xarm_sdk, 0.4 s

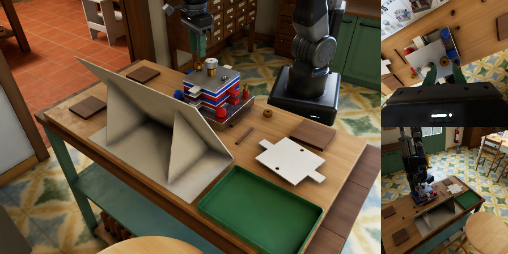R 378 -328 217, 0 0 -100, -59 -80 0, 39. Base. Camera 1228 34 645, -71 -34 -62, -39 92 -6
arm.set_servo_cartesian([377.9, -328.4, 217.5, 179.9, -0.2, -36.5])
arm.set_gripper_position(301)
base.move(0.0, 0.0, 0.0)

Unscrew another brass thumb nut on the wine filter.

arm.set_servo_cartesian([377.5, -328.5, 208.4, 179.8, -0.1, -89.8])
base.move(-0.1, -0.1, 0.0)
